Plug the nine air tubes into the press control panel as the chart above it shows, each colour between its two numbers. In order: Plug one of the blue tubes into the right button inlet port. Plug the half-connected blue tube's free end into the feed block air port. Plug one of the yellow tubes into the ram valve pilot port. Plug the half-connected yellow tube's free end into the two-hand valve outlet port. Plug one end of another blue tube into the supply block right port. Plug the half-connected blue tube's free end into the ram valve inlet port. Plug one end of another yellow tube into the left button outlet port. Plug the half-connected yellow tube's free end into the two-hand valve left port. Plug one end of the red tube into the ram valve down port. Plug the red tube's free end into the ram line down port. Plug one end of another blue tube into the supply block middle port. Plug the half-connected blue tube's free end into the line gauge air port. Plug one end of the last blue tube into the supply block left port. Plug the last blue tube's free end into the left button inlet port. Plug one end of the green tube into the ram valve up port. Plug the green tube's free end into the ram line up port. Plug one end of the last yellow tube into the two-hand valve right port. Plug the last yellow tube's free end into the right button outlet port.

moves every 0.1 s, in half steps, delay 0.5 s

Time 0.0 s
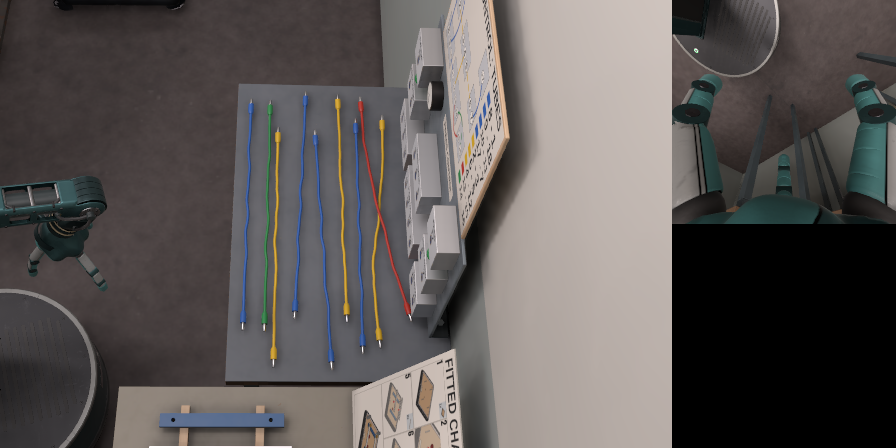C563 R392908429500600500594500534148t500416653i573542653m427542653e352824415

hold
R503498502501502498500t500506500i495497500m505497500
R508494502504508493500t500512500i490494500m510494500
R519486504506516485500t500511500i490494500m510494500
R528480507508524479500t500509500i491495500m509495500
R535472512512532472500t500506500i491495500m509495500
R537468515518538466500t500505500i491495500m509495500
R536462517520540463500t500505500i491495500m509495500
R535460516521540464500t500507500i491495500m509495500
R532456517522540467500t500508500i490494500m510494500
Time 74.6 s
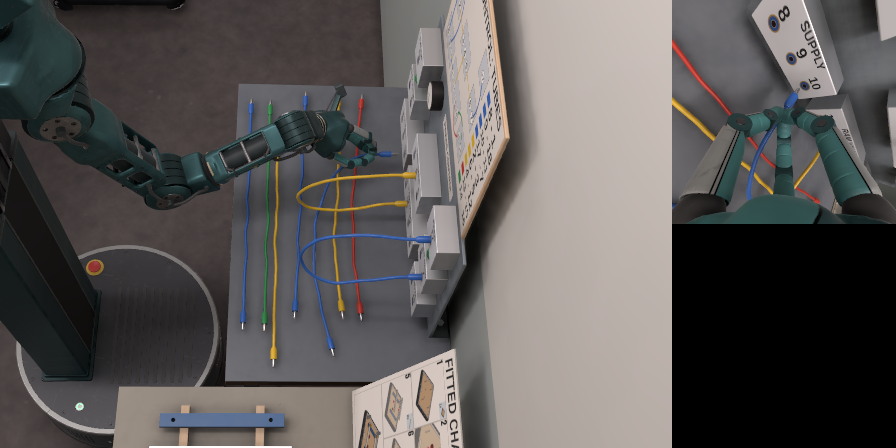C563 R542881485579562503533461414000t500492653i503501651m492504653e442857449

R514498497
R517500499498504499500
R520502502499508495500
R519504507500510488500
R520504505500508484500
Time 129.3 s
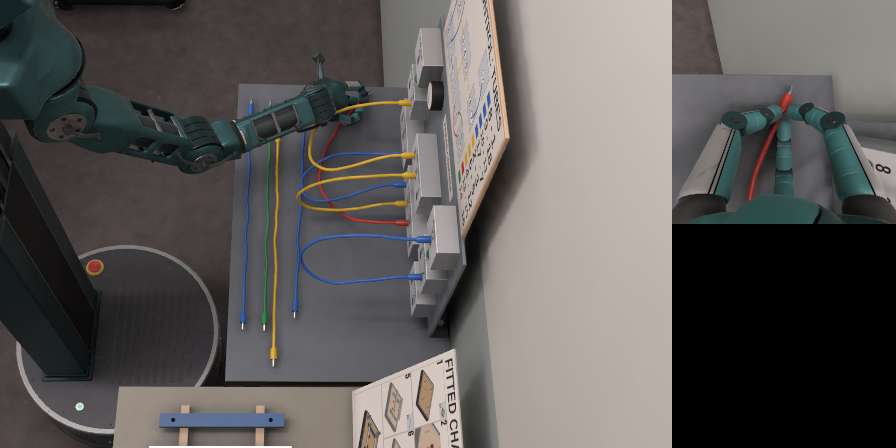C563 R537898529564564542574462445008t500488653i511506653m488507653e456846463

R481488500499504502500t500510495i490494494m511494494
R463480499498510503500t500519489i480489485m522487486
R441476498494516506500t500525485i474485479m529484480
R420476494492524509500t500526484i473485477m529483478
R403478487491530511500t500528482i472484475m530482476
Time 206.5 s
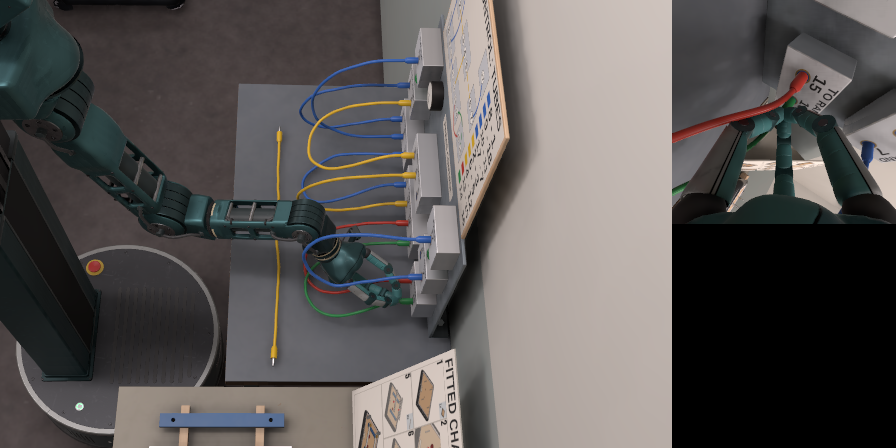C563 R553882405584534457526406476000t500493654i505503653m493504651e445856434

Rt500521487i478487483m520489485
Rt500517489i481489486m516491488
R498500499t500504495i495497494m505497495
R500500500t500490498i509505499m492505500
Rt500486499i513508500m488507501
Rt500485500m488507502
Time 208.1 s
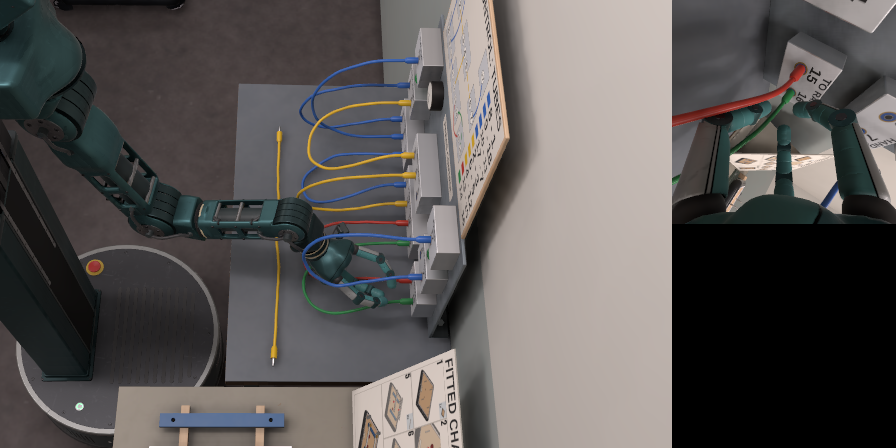C563 R546879406586534462527407477029t500474653i518511652m481511653e438859434

R407506559518478513500
R422512580520486514500
R437518595522492513500
R451522606525494513500
R463524613528496512500
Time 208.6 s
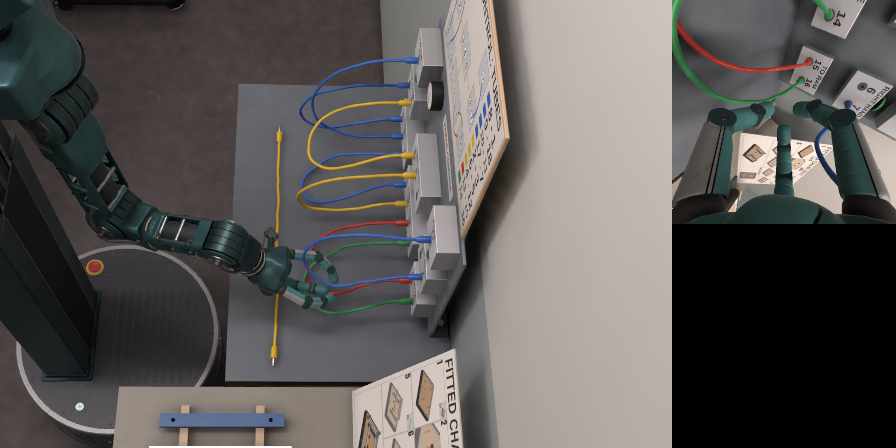C563 R517876406590542491540411479027t500478653i518511652m481511653e419863434

R475526616526498511500
R482526617526498511500
R485524619526496511500
R490522619526492511500
R494522620526484511500
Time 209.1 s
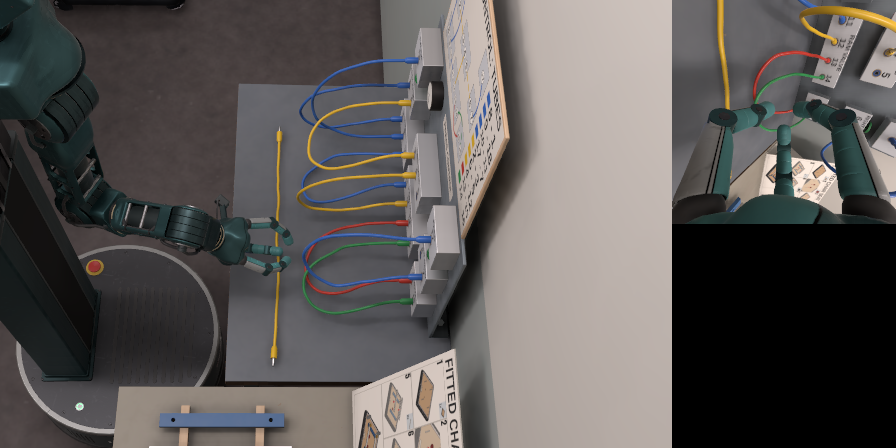C563 R497879429585552511552421468026t500478653i518511652m481511653e403863441

R496518616525476513500
R498514608521468515500
R503510597519462516500
R506508580514460515500
R508506561511462513500
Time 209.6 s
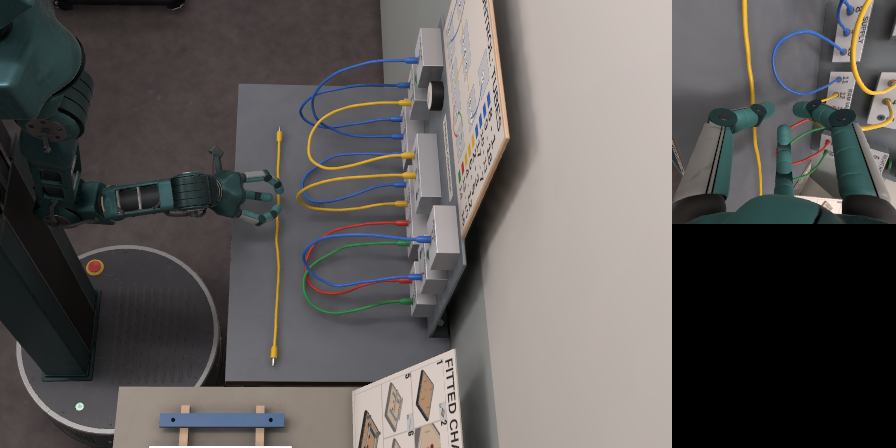C563 R492886461579556526561436453026t500478653i518511652m481511653e394862438

R509504540507470511500
R506504522505478508500
R503502511502488504500
R501500503501496503500
hold
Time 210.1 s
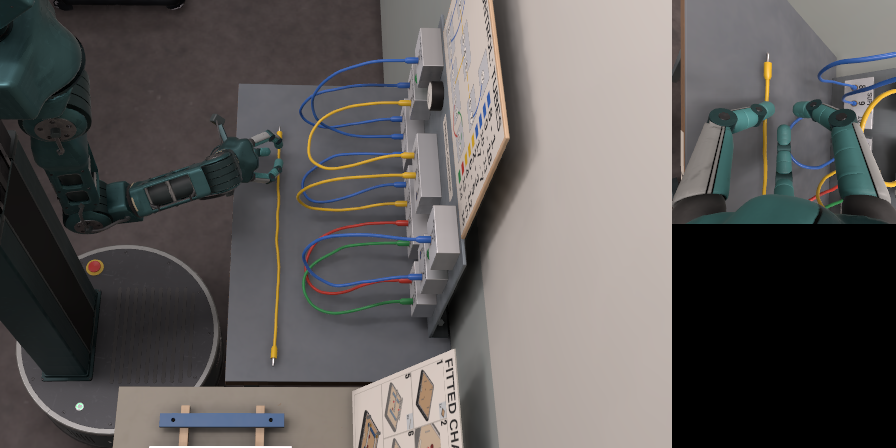C563 R491890491556558559582454466026t500478653i518511652m481511653e412863438

hold
R502502501
R505508508
R509516512
R510524515
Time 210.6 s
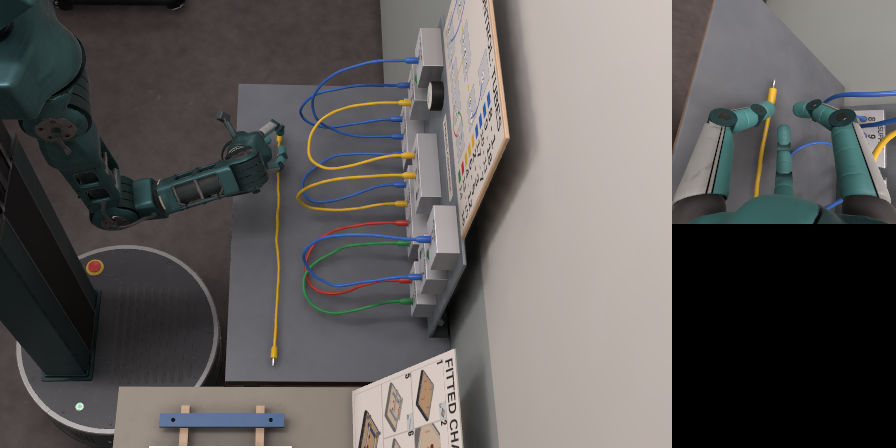C563 R492890495545559567588460476026t500478653i518511652m481511653e418863440

R510528515
R507524509
R502516504
R502508501
hold
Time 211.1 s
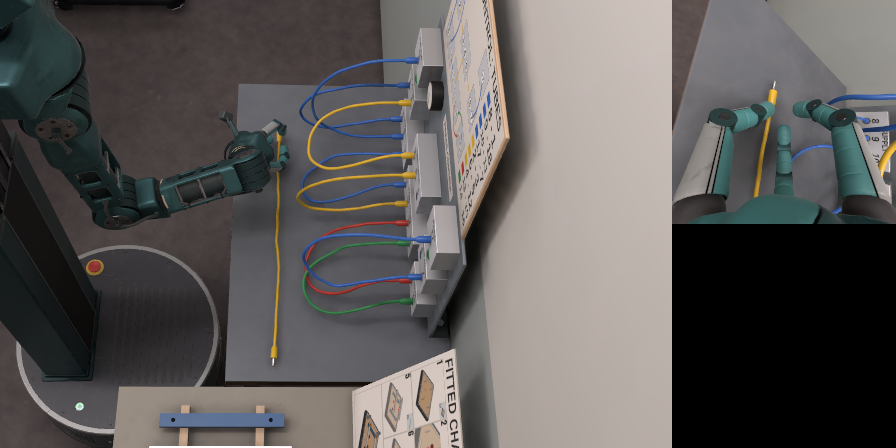C563 R493894498545559567588460476026t500478653i518511652m481511653e420863440

hold
R501504498t500505500i496498500m505497500
hold
R499504497t500505500i496498500m505497500
R498504499t500505500i496498500m505497500
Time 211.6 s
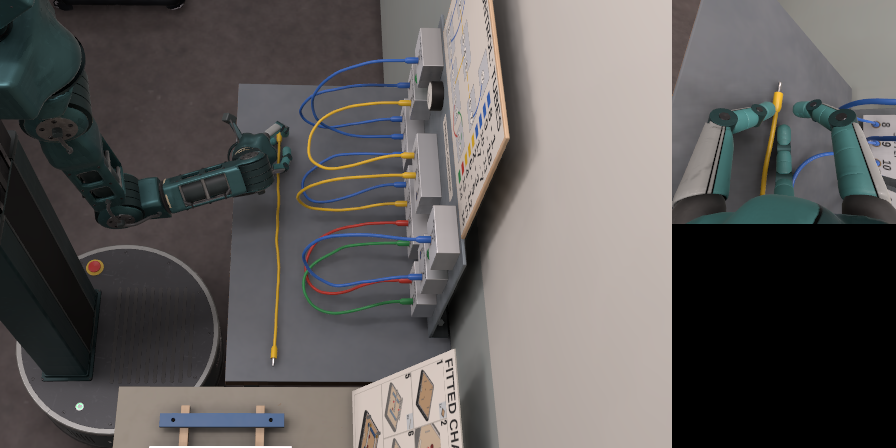C563 R494897499545559567588460476026t500479652i518511652m481511653e420863441

R498504499t500504500i496498500m505497500
R498504499t500504500i496498500m505497500
R499504497t500505500i496498500m505497499
R499504497t500505500i496498500m506497499
R498504499t500506500i496498500m506496499
Rt500501499i496497500m502499499
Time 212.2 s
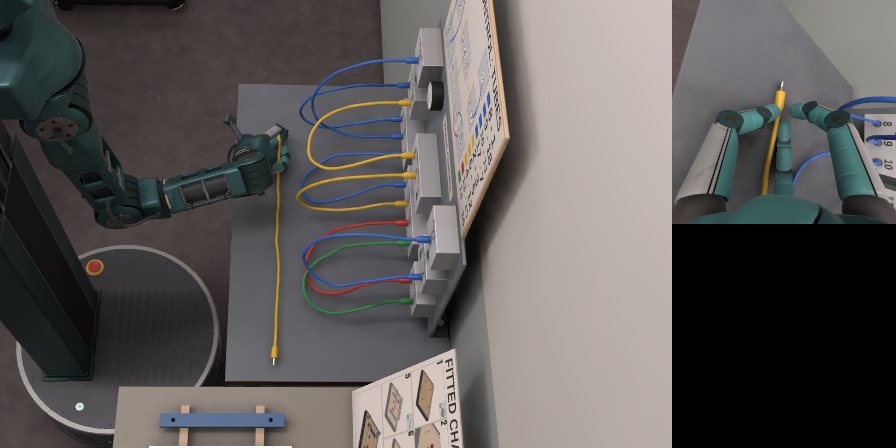C563 R494898499545559567588460476012t500487652i514508652m488507653e420863440

R498500499i496497500
R497494498500500500500i495497500
R489478491502504497500t500502499i495497500
R479458481504512493500i498499499m504498498
R470440464509520489500t500515492i484491488m519489488
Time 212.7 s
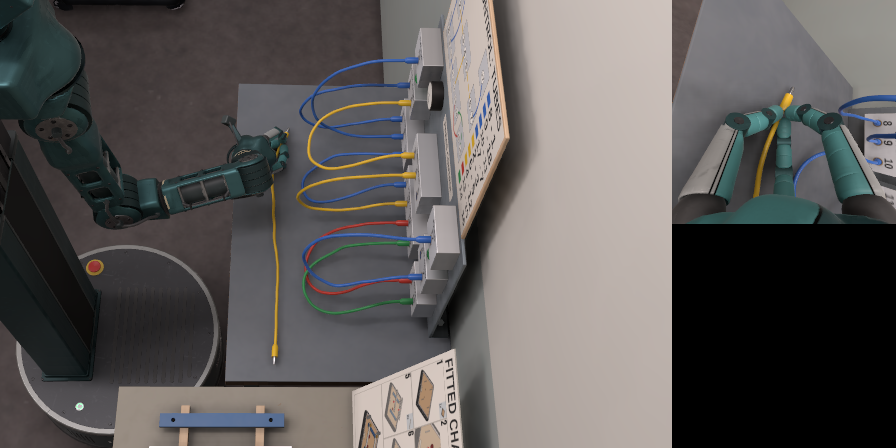C563 R494898498545559567588460476003t500490654i508505653m491505654e420863440

R471424448514526485500t500527483i471483472m533481473
R482412436515530486500t500533476i464479461m540477461
R499406427517532487500
R522406427518532492500i466480463m538478462
R544406431518530497500
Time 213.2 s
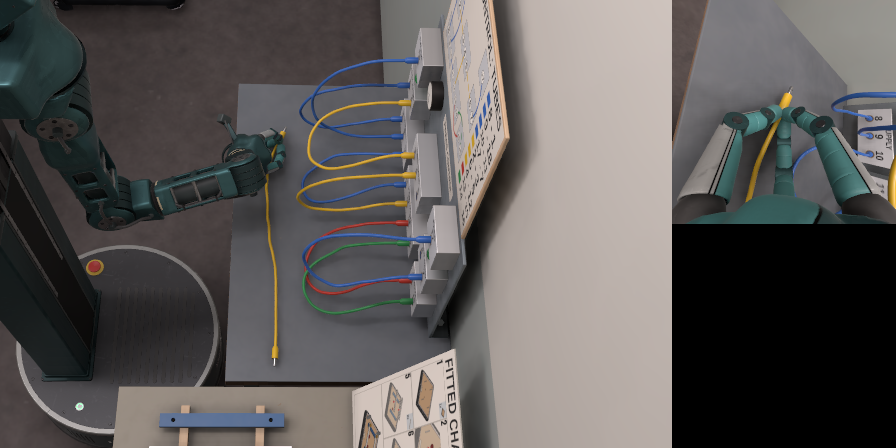C563 R492894496549557566586458472002t500488653i504502654m490506654e415863439

R561408432516528500500
R574414435516528505500
R582420437514526508500
R587426440513526510500
R596438441511528513500
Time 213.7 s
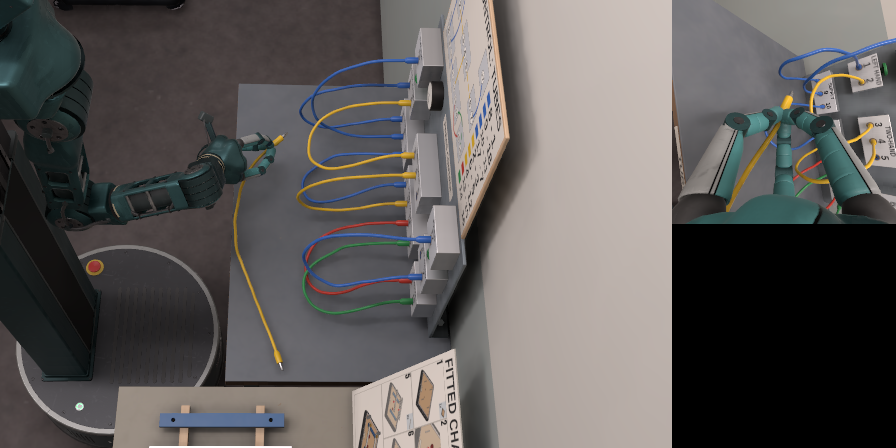C563 R490870478571542556570455444000t500491652i502501651m492504652e400863439

R602452442509528517500
R602478446502528520500
R600504453497528521500
R587530463494526522500
R568544475492522518500
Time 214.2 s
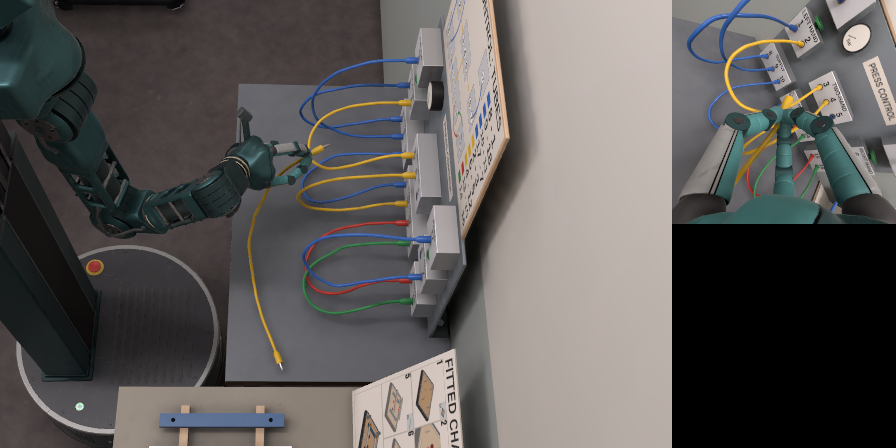C563 R512845459582540541554469421000t500491652i502501651m492504652e431861433

R547542488492516514500
R525532496493508508500
R510520499496504502500
hold
hold
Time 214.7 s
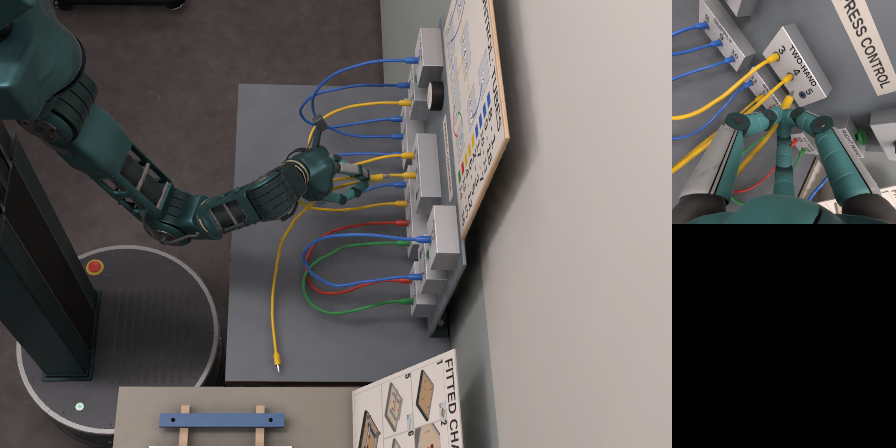C563 R537844446581554522539478411000t500491652i502501651m492504652e449853429

hold
R499500502
hold
hold
hold
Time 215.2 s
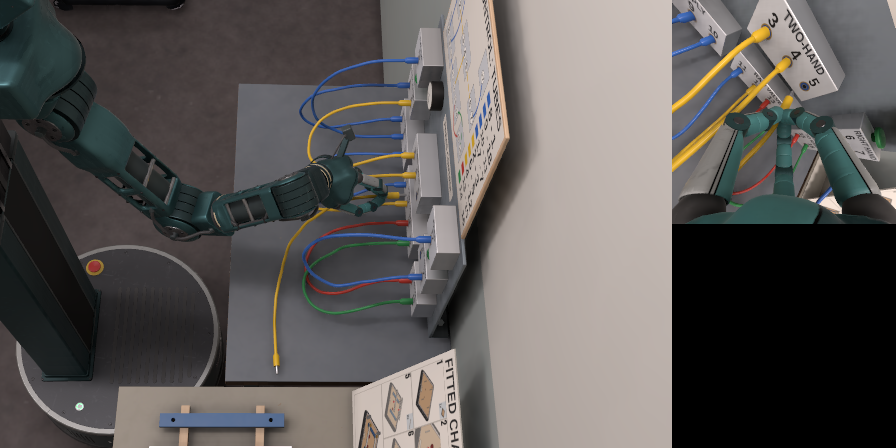C563 R544851444578561513533477409000t500491652i502501651m492504652e452852430

hold
hold
hold
hold
hold
